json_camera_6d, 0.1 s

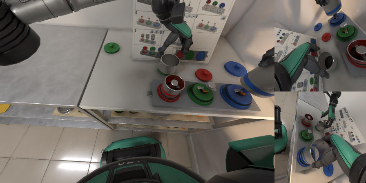R 415 -58 249, -4 50 86, -84 -49 25, 91, tips 16 -5 124, 21 103 125, 4 98 125, -12 97 121, -27 94 107. L 146 -156 381, -4 49 87, -99 13 -11, 96, tips 15 11 123, 21 -103 125, 4 -105 125, -12 -106 122, -28 -104 103. Base. Camera 353, 3 -50 -87
{"right": {"position": [0.415, -0.058, 0.249], "rotation": [-0.546, 0.713, -0.440, -0.837, -0.489, 0.247], "gripper": 0.091, "thumb": [0.016, -0.005, 0.124], "index": [0.021, 0.103, 0.125], "middle": [0.004, 0.098, 0.125], "ring": [-0.012, 0.097, 0.121], "little": [-0.027, 0.094, 0.107]}, "left": {"position": [0.146, -0.156, 0.381], "rotation": [0.167, 0.860, -0.482, -0.985, 0.127, -0.114], "gripper": 0.096, "thumb": [0.015, 0.011, 0.123], "index": [0.021, -0.103, 0.125], "middle": [0.004, -0.105, 0.125], "ring": [-0.012, -0.106, 0.122], "little": [-0.028, -0.104, 0.103]}, "base": [0.000, 0.000, 0.000]}

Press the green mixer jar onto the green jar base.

{"right": {"position": [0.415, -0.056, 0.252], "rotation": [-0.546, 0.713, -0.440, -0.837, -0.489, 0.247], "gripper": 0.076, "thumb": [0.017, 0.038, 0.123], "index": [0.020, 0.076, 0.129], "middle": [0.005, 0.078, 0.124], "ring": [-0.012, 0.097, 0.121], "little": [-0.028, 0.096, 0.106]}, "left": {"position": [0.146, -0.156, 0.381], "rotation": [0.167, 0.860, -0.482, -0.985, 0.127, -0.114], "gripper": 0.096, "thumb": [0.015, 0.012, 0.124], "index": [0.021, -0.105, 0.125], "middle": [0.004, -0.105, 0.125], "ring": [-0.012, -0.106, 0.122], "little": [-0.028, -0.104, 0.103]}, "base": [0.000, 0.000, 0.000]}
